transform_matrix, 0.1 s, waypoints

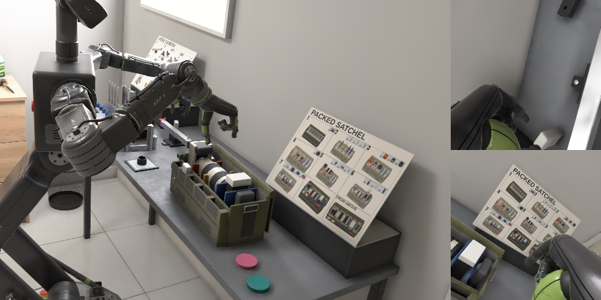R 421 -349 363, 17 3 -98, 97 17 17, 41, tips 15 8 124, 15 85 126, 6 44 74, -10 41 66, -22 39 59. L 501 565 116, -10 43 -90, -96 19 21, 20, tips 15 -22 124, 15 -71 125, 7 -44 75, -10 -40 66, -22 -39 60. Base. Camera 47 -1479 814, 30 87 -38, 95 -28 12
right matrix: -0.171 0.970 0.171 0.421 0.985 0.169 0.028 -0.349 -0.002 0.173 -0.985 0.363; gripper: 0.041; thumb: 0.015 0.008 0.124; index: 0.015 0.085 0.126; middle: 0.006 0.044 0.074; ring: -0.010 0.041 0.066; little: -0.022 0.039 0.059
left matrix: -0.263 -0.959 -0.105 0.501 -0.881 0.195 0.431 0.565 -0.393 0.205 -0.896 0.116; gripper: 0.020; thumb: 0.015 -0.022 0.124; index: 0.015 -0.071 0.125; middle: 0.007 -0.044 0.075; ring: -0.010 -0.040 0.066; little: -0.022 -0.039 0.060
base: 0.000 0.000 0.000

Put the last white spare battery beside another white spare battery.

right matrix: -0.171 0.970 0.172 0.421 0.985 0.168 0.029 -0.349 -0.001 0.174 -0.985 0.364; gripper: 0.042; index: 0.015 0.086 0.126; ring: -0.010 0.041 0.065; little: -0.021 0.039 0.058
left matrix: -0.182 -0.972 -0.147 0.509 -0.893 0.101 0.439 0.615 -0.412 0.211 -0.887 0.103; thumb: 0.015 -0.023 0.124; middle: 0.006 -0.044 0.075; ring: -0.010 -0.041 0.066; little: -0.021 -0.039 0.059
